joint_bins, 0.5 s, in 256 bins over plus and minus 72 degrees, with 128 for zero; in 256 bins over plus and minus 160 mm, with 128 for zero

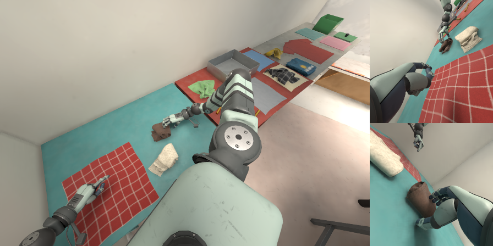R joints 87 72 25 94 -40 -30 -110, 406 -298 831, 31 43 -85, 47 70 53, 56, tips 13 5 105, 18 74 106, 3 74 105, -11 74 102. L joints 115 21 -12 122 -59 5 -97, 399 132 898, 14 -30 -94, -40 85 -33, 0, tips 27 -66 79, 24 -92 102, 5 -34 53, -8 -32 49. Torso joints 771. Base. Head -52 58. Camera 96 -56 1490, 32 -42 -85, -79 -62 0

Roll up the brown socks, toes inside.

161 124 111 143 167 147 124 177 128 128 128 128 128 128 128 128 128 128 128 128 128 128 128 128 128 128 128 0 128 128 128 128 128 128 128 128 128 128 128 128 128 128 128 128 128 128
